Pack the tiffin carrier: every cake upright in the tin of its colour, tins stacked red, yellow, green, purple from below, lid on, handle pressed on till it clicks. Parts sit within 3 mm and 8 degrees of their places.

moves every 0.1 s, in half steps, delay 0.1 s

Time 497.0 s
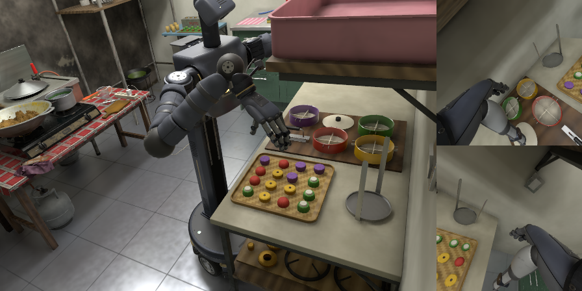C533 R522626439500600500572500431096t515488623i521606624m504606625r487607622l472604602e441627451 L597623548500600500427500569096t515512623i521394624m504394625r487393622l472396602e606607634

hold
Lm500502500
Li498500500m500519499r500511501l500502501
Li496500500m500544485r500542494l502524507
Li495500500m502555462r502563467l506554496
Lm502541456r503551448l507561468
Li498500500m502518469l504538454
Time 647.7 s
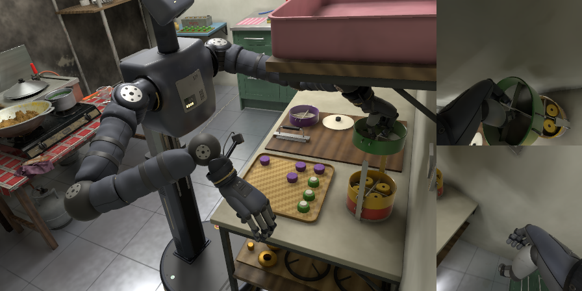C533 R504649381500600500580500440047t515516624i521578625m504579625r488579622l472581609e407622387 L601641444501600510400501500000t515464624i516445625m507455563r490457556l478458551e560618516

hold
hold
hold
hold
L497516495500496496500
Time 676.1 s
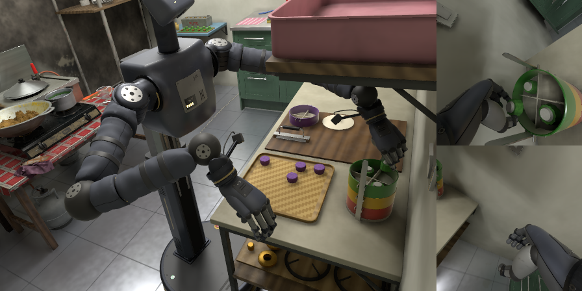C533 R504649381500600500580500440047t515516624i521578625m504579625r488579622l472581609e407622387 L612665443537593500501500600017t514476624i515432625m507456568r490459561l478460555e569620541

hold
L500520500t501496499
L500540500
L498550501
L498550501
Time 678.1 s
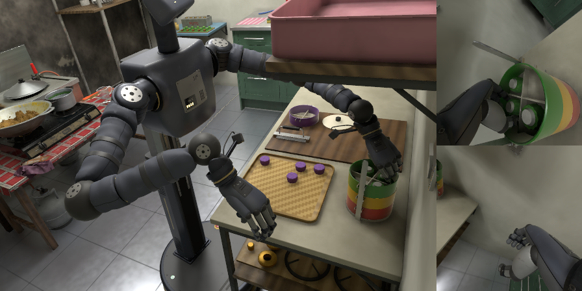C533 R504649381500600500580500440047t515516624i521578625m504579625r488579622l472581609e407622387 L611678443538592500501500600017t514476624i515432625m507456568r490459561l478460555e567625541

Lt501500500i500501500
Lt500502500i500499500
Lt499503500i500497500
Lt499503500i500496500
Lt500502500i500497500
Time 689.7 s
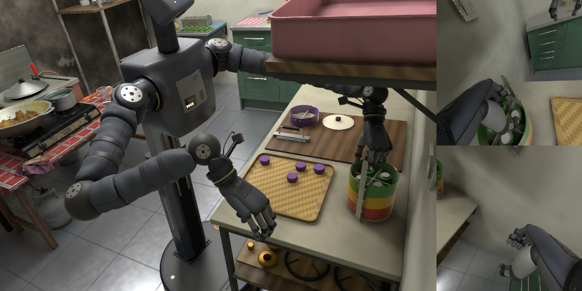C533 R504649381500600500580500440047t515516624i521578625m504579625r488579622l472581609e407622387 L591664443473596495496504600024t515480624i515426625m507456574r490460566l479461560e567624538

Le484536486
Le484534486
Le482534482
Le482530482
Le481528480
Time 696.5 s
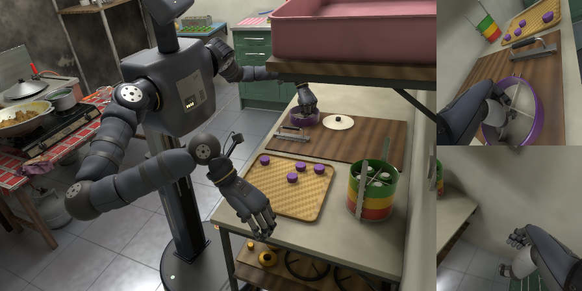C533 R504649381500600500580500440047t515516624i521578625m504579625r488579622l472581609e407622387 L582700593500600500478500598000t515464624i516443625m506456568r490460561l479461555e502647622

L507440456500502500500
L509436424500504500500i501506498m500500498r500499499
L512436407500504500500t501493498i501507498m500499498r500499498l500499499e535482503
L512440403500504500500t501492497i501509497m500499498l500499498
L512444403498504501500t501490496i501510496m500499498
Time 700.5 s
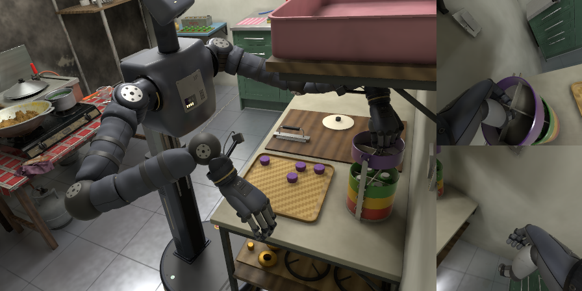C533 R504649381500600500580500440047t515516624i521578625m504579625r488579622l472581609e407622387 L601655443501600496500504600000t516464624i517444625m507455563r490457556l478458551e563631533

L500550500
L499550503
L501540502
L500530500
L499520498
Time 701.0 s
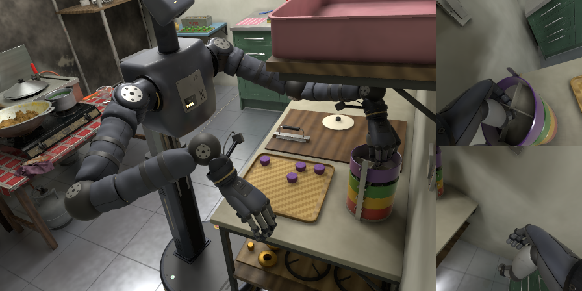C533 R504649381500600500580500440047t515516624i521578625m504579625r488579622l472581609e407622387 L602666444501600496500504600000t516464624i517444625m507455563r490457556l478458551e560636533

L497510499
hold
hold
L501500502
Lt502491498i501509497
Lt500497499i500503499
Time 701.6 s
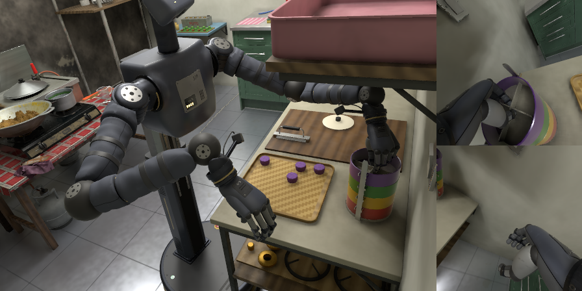C533 R504649381500600500580500440047t515516624i521578625m504579625r488579622l472581609e407622387 L601668443501600496500504600000t516464624i516444625m507455563r490457556l478458551e560637533

Lt500501500i500499500
Lt500502500i500498500
Lt500504500i500497500
Lt500505500i500496500
Lt500515500i499486500m500502503r500500503l501502503
Lt499523500i499482500m500501504r500501504l500501503
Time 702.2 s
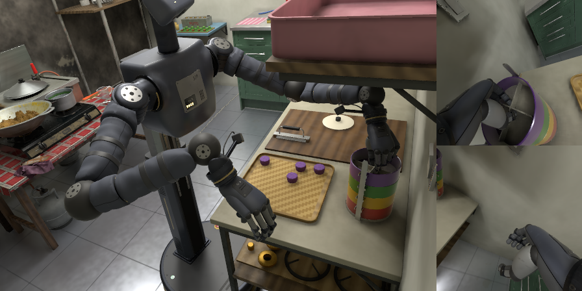C533 R504649381500600500580500440047t515516624i521578625m504579625r488579622l472581609e407622387 L601668443501600496500504600009t516470624i516437625m507455563r490457556l478458551e560637533

Lt499524500i499485500m500501507r500502507l500501504
Lt499519499m500500506r500501504l500501502
Lt500512499m500500506r500499504l501502504
Lt500506499m500500504r500500502l501501504
L500502500t500501500r500500502
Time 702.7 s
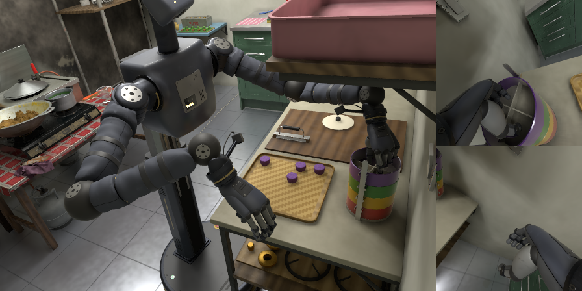C533 R504649381500600500580500440047t515516624i521578625m504579625r488579622l472581609e407622387 L601668443501600496500504600041t515495623i515422625m507456572r490458563l478461557e560637533

Lt500498501m500500502
Lt500495501r500501501
Lt500494501r500501501
Lt500493501
Lt500492501r500500501l500500501
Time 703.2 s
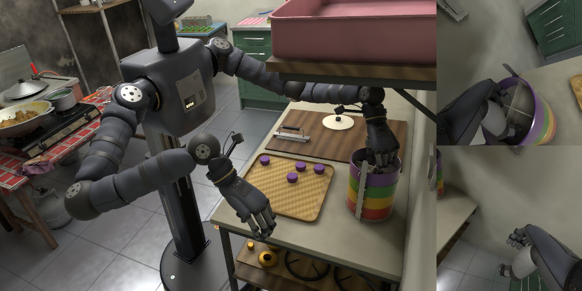C533 R504649381500600500580500440047t515516624i521578625m504579625r488579622l472581609e407622387 L601668444501600496500504600039t515493624i515422625m507456574r490460565l479461559e560637533

Lt500492500
Lt500492500
Lt500493500
Lt500494500
hold
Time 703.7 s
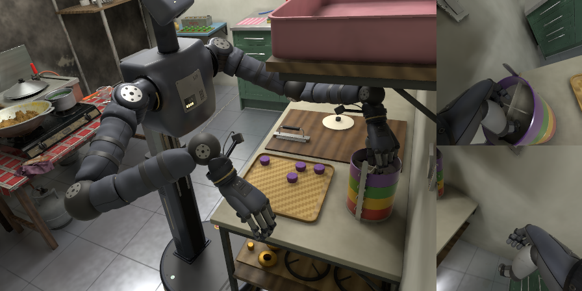C533 R504649381500600500580500440047t515516624i521578625m504579625r488579622l472581609e407622387 L601668444502600496500504600031t515486624i515422625m507456575r490460566l478461560e560637533

hold
L500500500
L500480500t501499500
L498454501
L493428508498496501500t500502500
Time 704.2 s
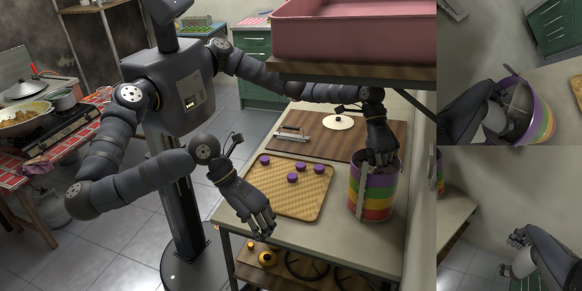C533 R504649381500600500580500440047t515516624i521578625m504579625r488579622l472581609e407622387 L601663443502600496500504600028t515482624i515422625m507456575r490460566l478461560e561635533

L483420524499490503500
L465444551499480507500t500502500
L449480572497470513500e501534589
L441502583498466514500t500501500
L440508586498466514500
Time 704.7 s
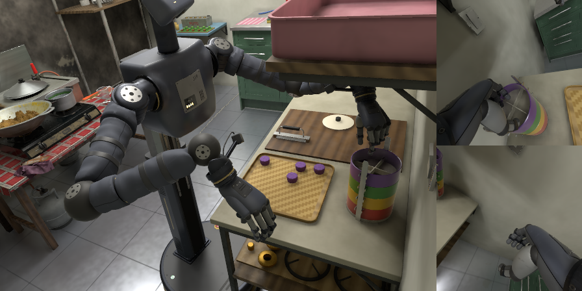C533 R504649381500600500580500440047t515516624i521578625m504579625r488579622l472581609e407622387 L592652455497600494482505598030t515484624i515422625m507456575r490460566l478461560e562639550

L440526581498466514500
L441546576498468514500
L447564569500472513500
L452574566499474512500
L455578562499474512500
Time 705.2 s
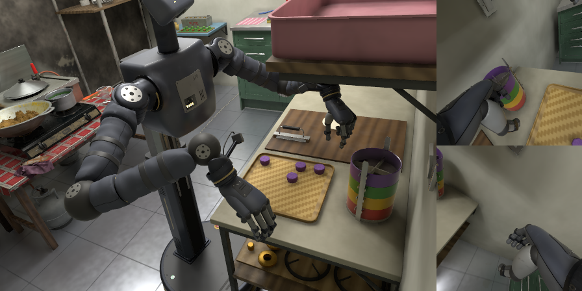C533 R504649381500600500580500440047t515516624i521578625m504579625r488579622l472581609e407622387 L577663475488599490454504589030t515485624i515422625m507456575r490460566l478461560e552650575

L455576562501474511500
L454576561500474509500
L454576561498474510500
L454576561498476510500
L458570559500478509500
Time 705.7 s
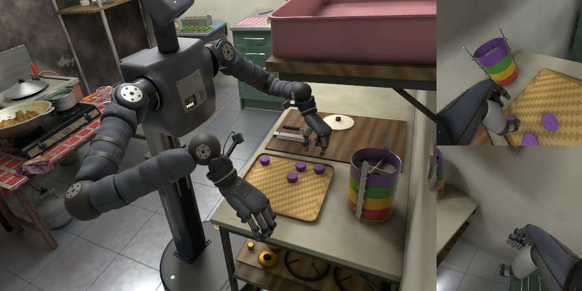C533 R504649381500600500580500440047t515516624i521578625m504579625r488579622l472581609e407622387 L564683492482597484433500575030t515485624i515422625m507456575r490460566l478461560e537654596

L467554545501482506500
L477536529500486504500
L489520514
hold
hold
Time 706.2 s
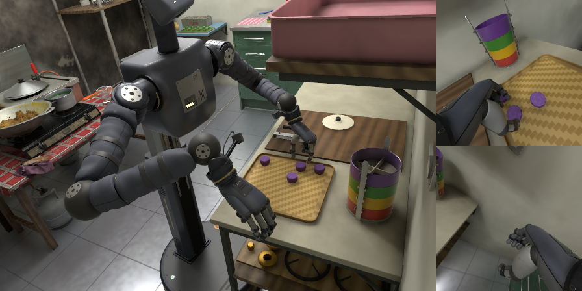C533 R504649381500600500580500440047t515516624i521578625m504579625r488579622l472581609e407622387 L557694500480596481425497566030t515485624i515422625m507456575r490460566l478461560e528655604

hold
L501520502501500502500
L499538503
L498546501
L498540501
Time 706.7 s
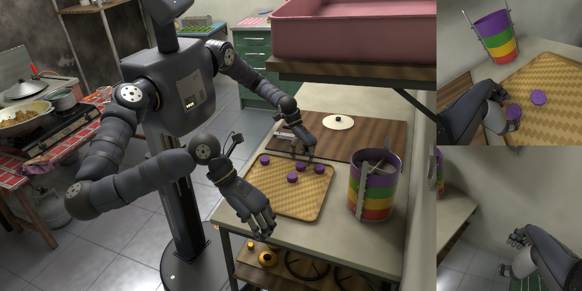C533 R504649381500600500580500440047t515516624i521578625m504579625r488579622l472581609e407622387 L558699501479596482425496566030t515485624i515422625m507456575r490460566l478461560e527656603

L500524500
hold
hold
hold
Lt500495500i500505500
hold
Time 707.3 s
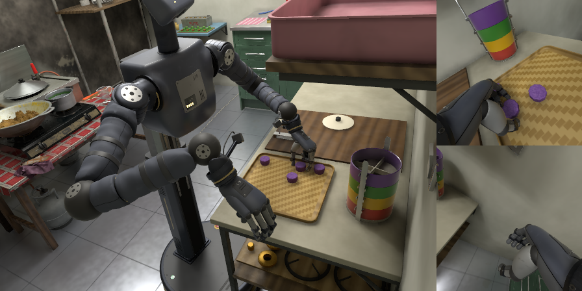C533 R504649381500600500580500440047t515516624i521578625m504579625r488579622l472581609e407622387 L558704500479596482425496566029t515484624i515423625m507456575r490460566l478461560e526657603

Lt500495500i500505500
Lt500496500i500505500
Lt500496500i500505500
Lt500498500i500503500m500500499l501500499
Lt500497499i500503499m500500497r500500498l501500498
Lt500494499i500506499r500500497l501500497
Lm500500497
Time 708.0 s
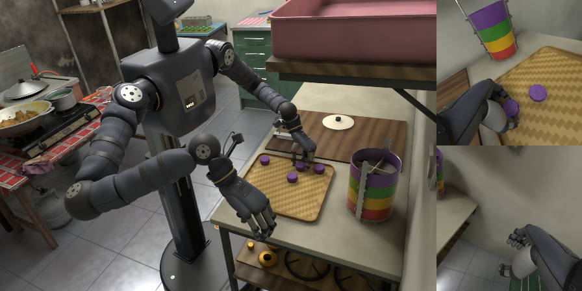C533 R504649381500600500580500440047t515516624i521578625m504579625r488579622l472581609e407622387 L558703500479596482425496566022t515479624i515429625m507456572r490460564l479461558e526657603

Li501505499m500500497r500500497l500500498
L500488500m500500497l500499498
L500466500r500499498
L503444496500498500500
L509428487500494500500
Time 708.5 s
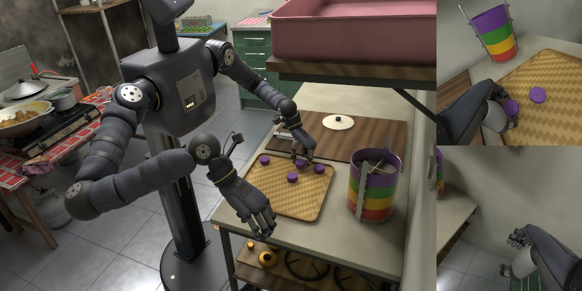C533 R504649381500600500580500440047t515516624i521578625m504579625r488579622l472581609e407622387 L558695500479596481424496565021t515478624i515429625m507456569r490459561l479460555e528656603

L519424471500488500500
L532426451500482500500
L541430438500476500500
L543430434500474500500
L543430434500474500500
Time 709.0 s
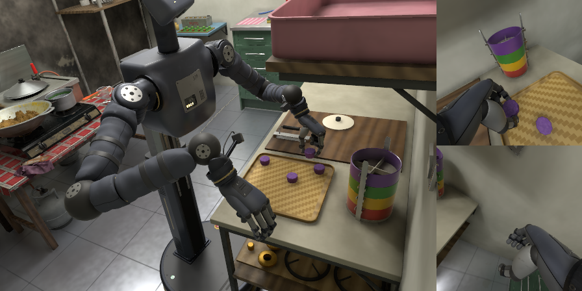C533 R504649381500600500580500440047t515516624i521578625m504579625r488579622l472581609e407622387 L567677487483596478414496551020t515478624i515429625m507456569r490459561l479460555e538661584

L543430434500472500500
L542430432500472500500
L542432432502474499500
L544434431502474499500
L546436430499472498500
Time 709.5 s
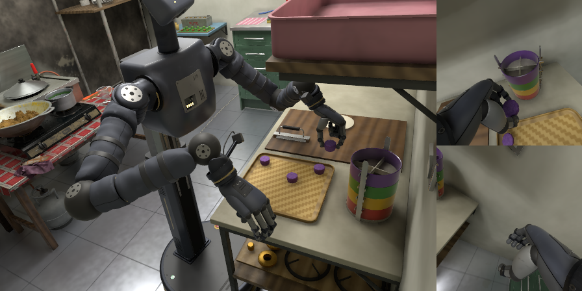C533 R504649381500600500580500440047t515516624i521578625m504579625r488579622l472581609e407622387 L580657467489596475403496525020t515478624i515430625m507456569r490459561l479460555e549657554

L546444426499470498500
L549454422500470500500
L552466416500474500500
L553478414499480498500e510444417
L553492414499488498500e516436437
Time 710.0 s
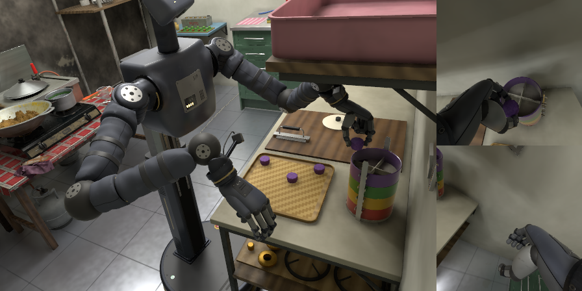C533 R504649381500600500580500440047t515516624i521578625m504579625r488579622l472581609e407622387 L594647445496596473400496502020t515478624i515430625m507456569r490459561l479460555e554644527

L552504416e509440442
L541518435e498464454
L523534464e491494478
L509534487e492510497
L504520498e497508504
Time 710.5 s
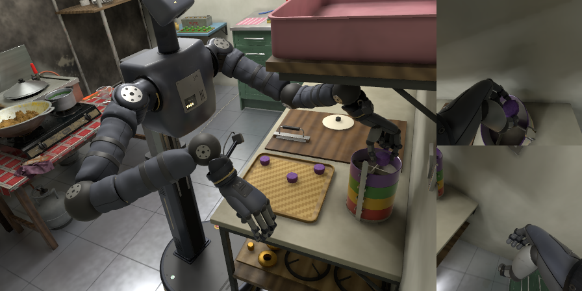C533 R504649381500600500580500440047t515516624i521578625m504579625r488579622l472581609e407622387 L601652433496596473400496501020t515478624i515430625m507456569r490459561l479460555e554636518

hold
hold
hold
L498518501498498501500
L496538502
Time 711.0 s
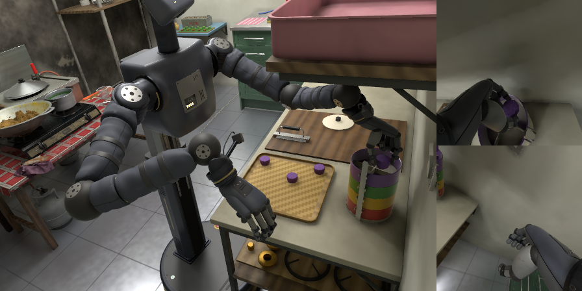C533 R504649381500600500580500440047t515516624i521578625m504579625r488579622l472581609e407622387 L602655433496596472400496501020t515478624i515430625m507456569r490459561l479460555e553637518

L497552504
L499554503t502496500
L500544500
L500530500
L497514499
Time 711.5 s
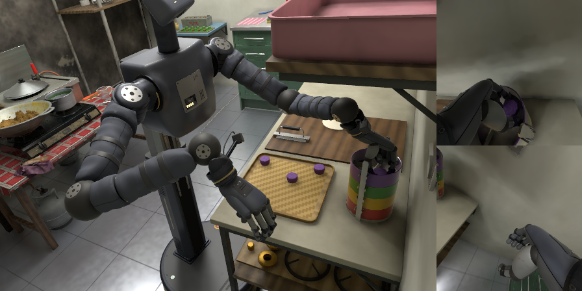C533 R504649381500600500580500440047t515516624i521578625m504579625r488579622l472581609e407622387 L601666433496596472400496501019t516478625i515430625m507456569r490459561l479460555e551643520

L498506501t499496499
hold
hold
hold
hold
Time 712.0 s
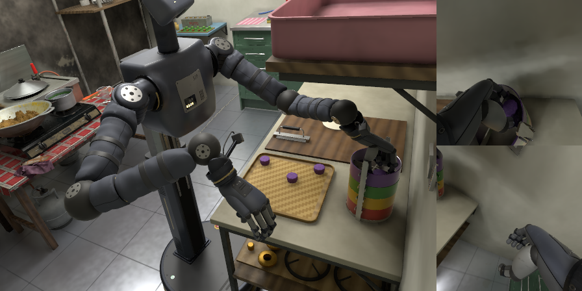C533 R504649381500600500580500440047t515516624i521578625m504579625r488579622l472581609e407622387 L601667433496596472400496501019t516477624i515430625m507456569r490459561l479460555e551643520

Lt500498500i500502500
Lt501500500i500500501
Lt500502500i500498500
Lt500503500i500497500
Lt500503500i500497500
Li500497500
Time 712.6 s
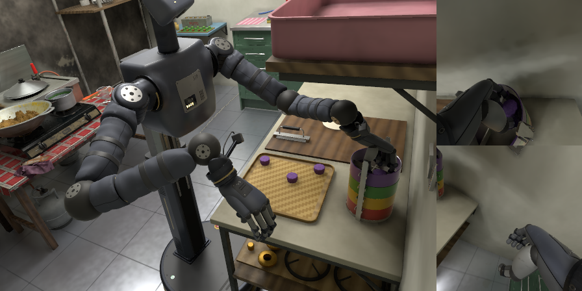C533 R504649381500600500580500440047t515516624i521578625m504579625r488579622l472581609e407622387 L601667433496596472400496501021t516479624i516429625m507456569r490459561l479460555e551643520

Lt500503500i500497500
Lt499503500i500496500
hold
Lt498503500i499496500
L501486502i499496500
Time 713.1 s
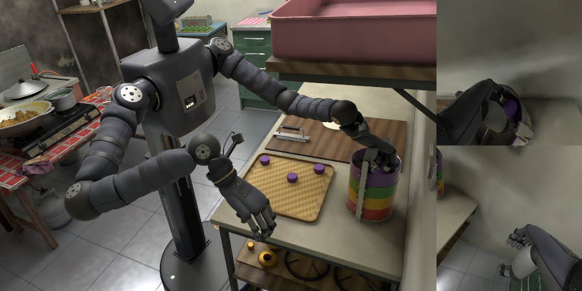C533 R504649381500600500580500440047t515516624i521578625m504579625r488579622l472581609e407622387 L601667433496596472400496501023t517480624i516427625m507456569r490459561l479460555e551643520

L501462502t498503500
L501432502
L500406500i500501500m500500502r500500502l500500501
L489406510503506496500t500499500m500500504r500501503l500500502e521460494
L469430527508514494500t500499500m500500504e524476517
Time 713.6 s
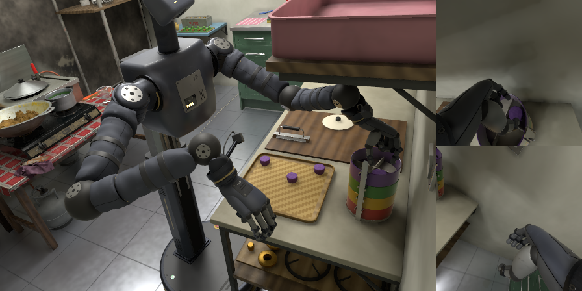C533 R504649381500600500580500440047t515516624i521578625m504579625r488579622l472581609e407622387 L600647435497596473400498503027t515483624i515425625m507456571r490460563l478460557e554636518

L453470545516520492500m499500503r500500502l500500502e527494545
L442506558520526490500r500500502e522512558
L434530566522530489500m500500501e512528565
L430540566524530490500m500500501l500501501e505532564
L431542563524530490500
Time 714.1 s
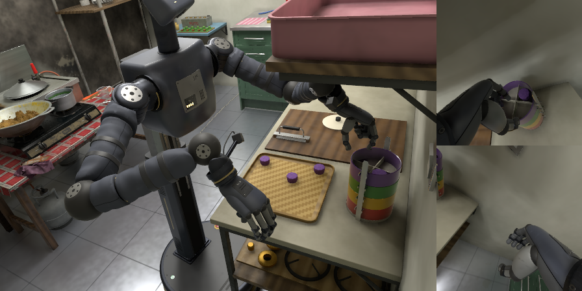C533 R504649381500600500580500440047t515516624i521578625m504579625r488579622l472581609e407622387 L585650450502599490403504525026t515482624i515425625m506456574r490460565l478460558e559639533

L431548563523530488500
L433560562522530489500l501501501
L436570561521528492500
L440578559521526492500
L441580556520526490500e490522561
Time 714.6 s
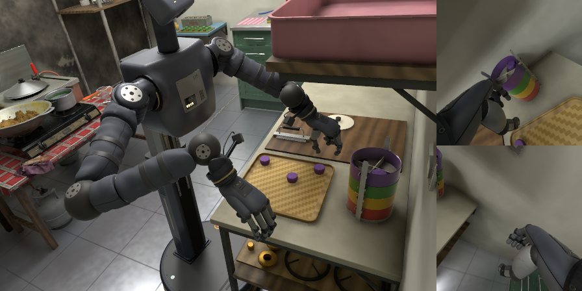C533 R504649381500600500580500440047t515516624i521578625m504579625r488579622l472581609e407622387 L566668468513599509415506553026t515482624i515425625m506456574r490460566l479461560e557648550

L442580553520526490500
L442578553520526490500
L442578555518526491500
L442578555518524491500
L450566547517520494500
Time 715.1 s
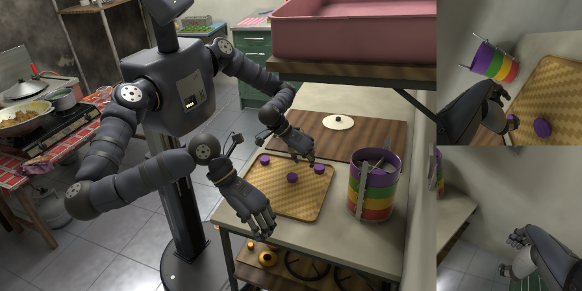C533 R504649381500600500580500440047t515516624i521578625m504579625r488579622l472581609e407622387 L551689483525594522430502572026t515482624i515425625m506456574r490460566l479461560e552653564

L463548534512516496500
L478530520507510496500
hold
hold
hold
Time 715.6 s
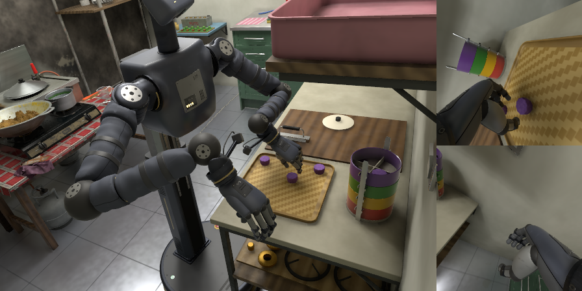C533 R504649381500600500580500440047t515516624i521578625m504579625r488579622l472581609e407622387 L547694487529593525435500576026t515482624i515425625m506456574r490460566l479461560e550655568

L501518497t500503500i500497500
L500536496
L498542496
L499536498
L500522500498500501500
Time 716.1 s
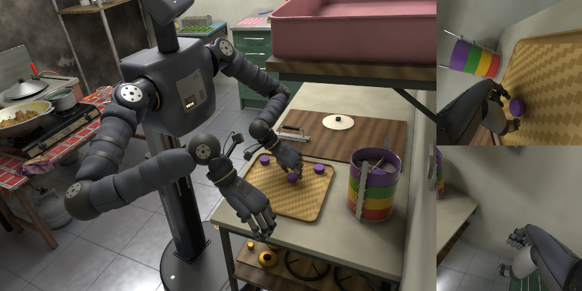C533 R504649381500600500580500440047t515516624i521578625m504579625r488579622l472581609e407622387 L547703486528593525435500576030t515485624i515422625m506456574r490460566l479461560e548657568

hold
hold
hold
Lt500494500i500505500
hold
hold
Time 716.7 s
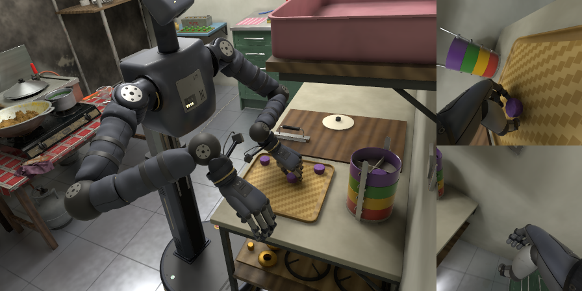C533 R504649381500600500580500440047t515516624i521578625m504579625r488579622l472581609e407622387 L547703486528593524435500576024t515480624i515426625m506456574r490460566l479461560e548657569

Lt500496500i500504500
Lt500496500i500504500
hold
Lm500500499l500500499
Lt500497499m500500497r500500498l500500498
Lt500495499i500505499r500500497l500500497
Lm500500497r500500497
L500488500m500500497r500500497l501499498
L500464500r500499498
